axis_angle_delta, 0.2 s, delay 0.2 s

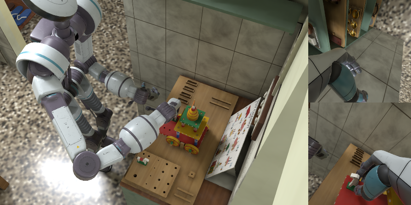R 586 -26 966, 0 3 -100, 19 98 3, 11, tips 21 41 153, 34 72 155, 9 73 154. L 332 275 711, -44 83 -34, -71 -9 70, 56, tips 22 -19 153, 30 -96 155, 6 -96 154. Base. Camera 834 -949 2585, -19 50 -84, 95 31 -3

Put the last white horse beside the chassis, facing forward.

right position: 0.0 0.0 0.0; gripper: 2.2; thumb: 0.0 -0.4 0.0; index: 0.0 0.7 0.0; middle: 0.0 0.5 0.0
left position: 0.0 0.0 0.0; thumb: 0.0 0.0 0.0; index: 0.0 0.0 0.0; middle: 0.0 0.0 0.0
base: 0.0 0.0 0.0
